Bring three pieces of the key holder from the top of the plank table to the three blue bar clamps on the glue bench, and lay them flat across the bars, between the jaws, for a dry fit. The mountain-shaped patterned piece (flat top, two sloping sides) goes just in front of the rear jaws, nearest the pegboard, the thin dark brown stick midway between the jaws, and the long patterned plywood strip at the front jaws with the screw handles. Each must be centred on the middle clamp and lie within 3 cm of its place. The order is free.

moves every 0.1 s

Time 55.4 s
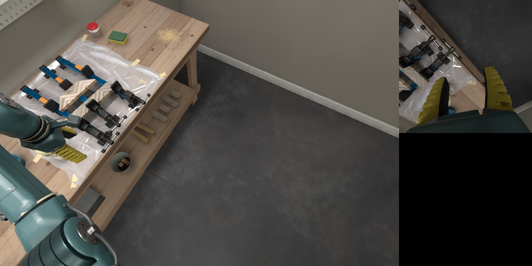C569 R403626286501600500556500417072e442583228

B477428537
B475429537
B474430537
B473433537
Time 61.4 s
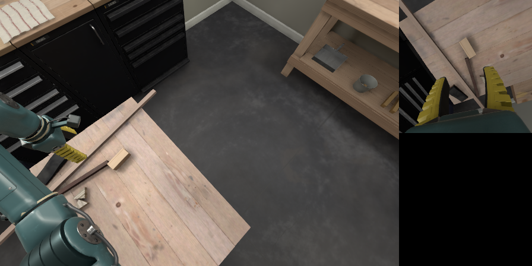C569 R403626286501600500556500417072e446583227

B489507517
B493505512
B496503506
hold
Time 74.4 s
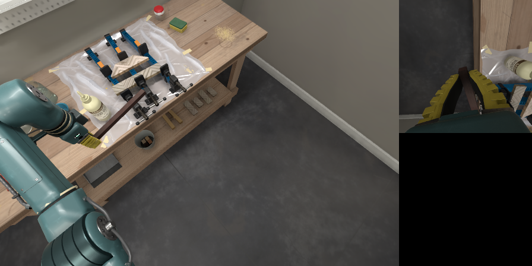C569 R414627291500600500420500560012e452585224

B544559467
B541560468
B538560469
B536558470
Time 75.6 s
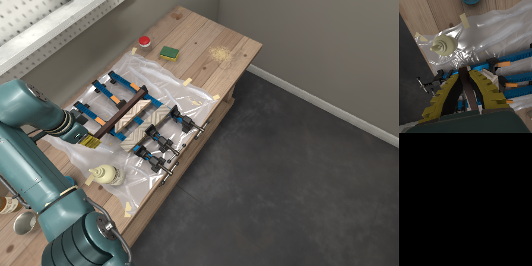C569 R414627291500600500420500560012e452585226

B510527486
B508522489
B507517492
B504511495
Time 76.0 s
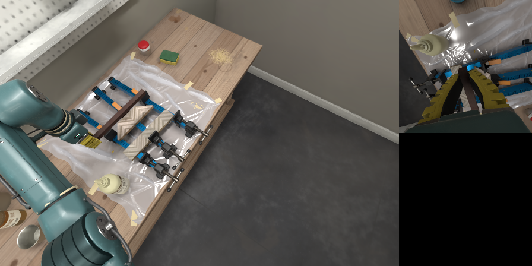C569 R414627291500600500420500560012e451585227

B502505497
hold
hold
hold
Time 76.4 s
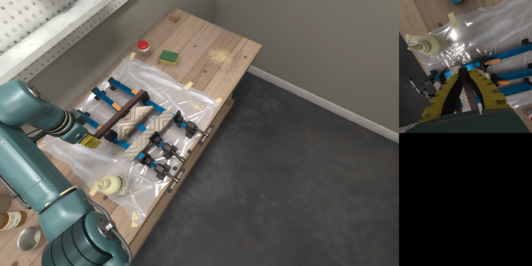C569 R414627291500600500420500560012e450585228

hold
R501511503
R502523507500501500500
R503535510500502500500
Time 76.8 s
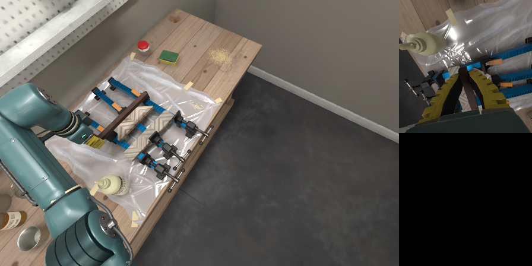C569 R414634293500600499421501561012e450586228

R502540511501502500500
R501545508
R501545504
R500542502
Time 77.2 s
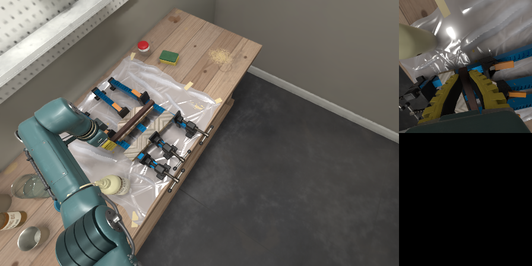C569 R415653296501600500421501562012e450591230

R500538500
R500530500
R500521500
R500515501
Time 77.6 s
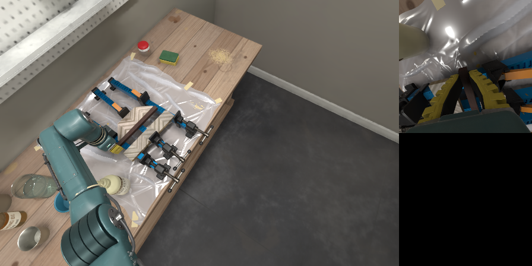C569 R415664296500600500421500562012e450594231

R500511500
R500506500
hold
hold
R500500500
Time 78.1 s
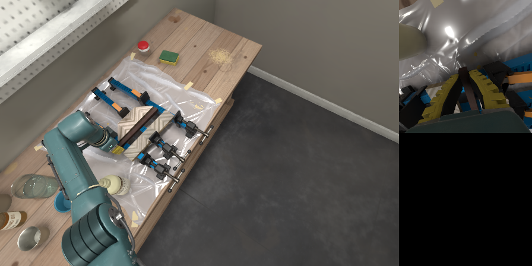C569 R415667296500600500422500562012e450594231

R500500500500500500518
hold
hold
hold
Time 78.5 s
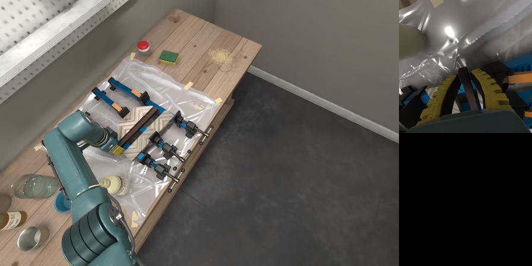C569 R415667296500600500422500562025e450594231

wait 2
R499500499499500501500
R494499493495500504500
R489497486491500507500
R485496481488500510500
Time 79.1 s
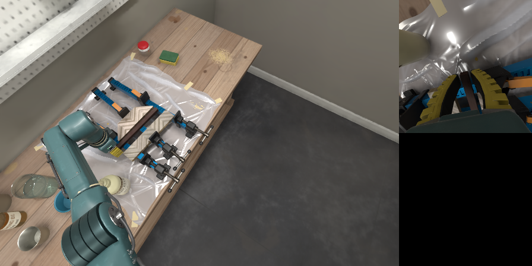C569 R412666293495600494422500562025e450594231

R486496479487500510500
R498497482492500506500
R511500487498500501500
R515503496504500497500
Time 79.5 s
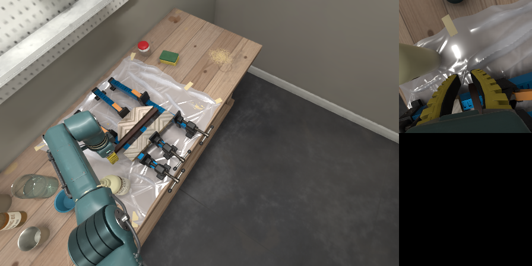C569 R411665285486598483422500562025e453596229

R511503507507500495500
R508503511508500494500
R508502510508500493500
R504494504506500495500
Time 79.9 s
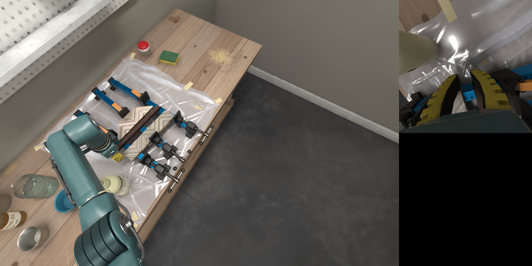C569 R415666289495600493422500562025e454598227

R499485499505500497500
R498480498504500497500
R499481499503500497500
R500488501
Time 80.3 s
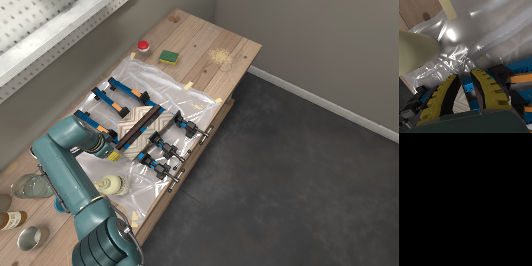C569 R415659288499600500422499562025e454598224

R501496500
hold
hold
R500491500500500500540
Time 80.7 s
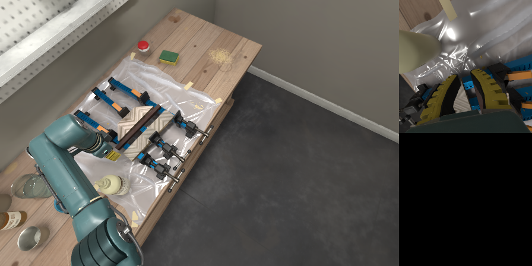C569 R415658288499600500422500562025e454597224

R500480501500500500540
R501466503500500500540
R504458505500500499540
R507454510500500499540
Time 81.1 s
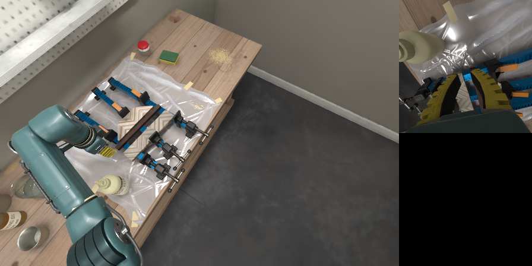C569 R416645289500600500422499562025e454594225

R510457512499500499540
R509465512499500500540
R506476508500500500540
R504488504500500500536
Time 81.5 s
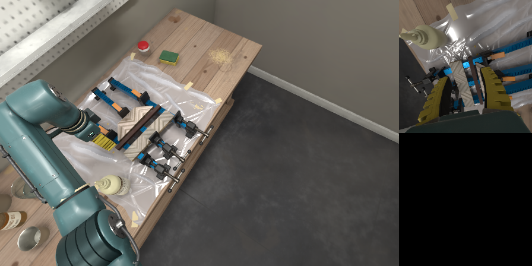C569 R420630294500600500422500562069e453587229

hold
hold
hold
hold
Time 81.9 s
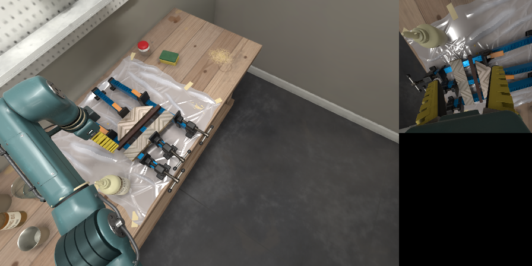C569 R420629294500600500422500562092e453587229

hold
hold
hold
hold
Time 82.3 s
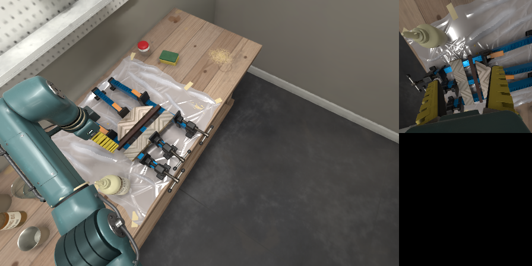C569 R420629294500600500422500562092e453587229

hold
hold
hold
hold
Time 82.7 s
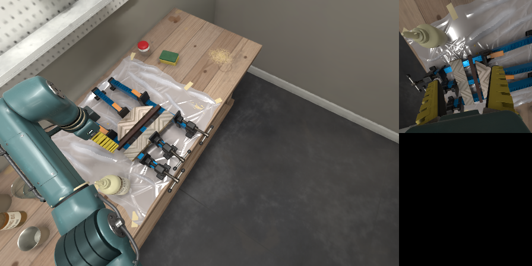C569 R420629294500600500422500562092e453587229

done
